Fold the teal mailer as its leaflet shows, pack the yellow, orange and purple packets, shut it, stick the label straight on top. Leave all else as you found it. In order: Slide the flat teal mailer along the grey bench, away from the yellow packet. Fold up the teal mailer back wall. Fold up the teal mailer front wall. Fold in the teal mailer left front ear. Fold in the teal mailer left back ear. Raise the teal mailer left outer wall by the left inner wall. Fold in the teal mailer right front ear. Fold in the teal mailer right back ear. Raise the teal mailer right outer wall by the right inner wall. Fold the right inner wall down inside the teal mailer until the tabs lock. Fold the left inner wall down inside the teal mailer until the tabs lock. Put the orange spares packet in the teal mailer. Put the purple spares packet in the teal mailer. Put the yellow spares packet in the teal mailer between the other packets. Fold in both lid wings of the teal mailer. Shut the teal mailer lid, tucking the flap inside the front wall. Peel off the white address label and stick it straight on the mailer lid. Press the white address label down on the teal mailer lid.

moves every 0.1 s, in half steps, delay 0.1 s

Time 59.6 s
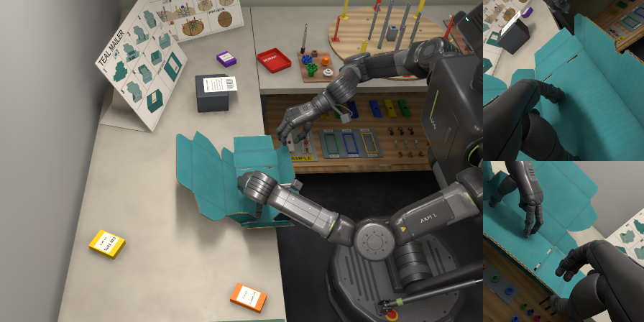C548 R543770512476597494406475476028t515526624i524568625m506568625r490540566l478539560e608758589 L515787467498600502511502401096t515511623i524396625m507397625r490460566l479461559e583747407

R499500502501500503500 Lt501498500m497496502
R500502504498500511500 Lt501498501
R499506509494500520500
R488524507494498520500 Lt501498500
R476542504497500512500e528510508 Lm497495501
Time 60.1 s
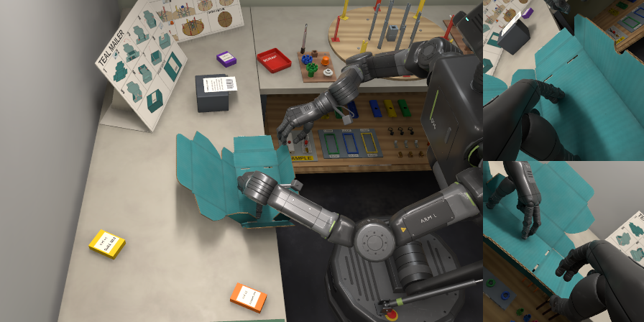C548 R543771513468594491409466476028t515526624i524568625m506568625r490540566l478539560e614760591 L515787467498600502511502401096t515510624i524396625m507397626r490460566l479461559e583747407

R465556499499500502500
R460552496502500494500
R446522491503500488500 Lt501498500
R434486484504500483500 Lt501497501
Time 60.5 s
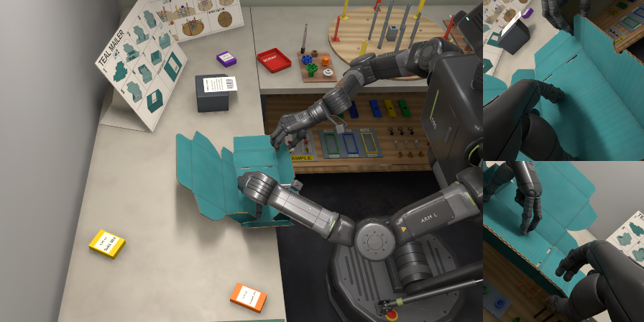C548 R536781513467594491409466476028t515525624i524568625m506568625r490540566l478539560e612761588 L515787467498600502511502401096t515509623i524396625m506396626r490460566l479461559e583747407

R433466467506500480500
R445470448508500477500
R467480429506500475500 Lt501497501
R489494421506500475500t501503500
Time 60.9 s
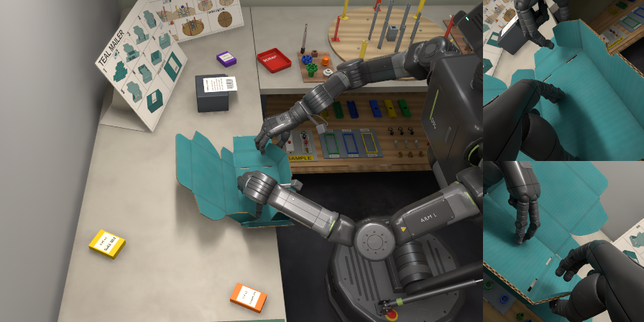C548 R525777505482598495405481475030t514523625i524568625m506568625r490540566l478539560e595759575 L515787467498600502511502401096t516509623i524396625m506395626r490460566l479461559e583747407

R514510423506500475500 Lt500497500
R529520436507500478500t502503500
R527518462504500486500e484500469
R508506491502498494500t502501499 Lm498497500
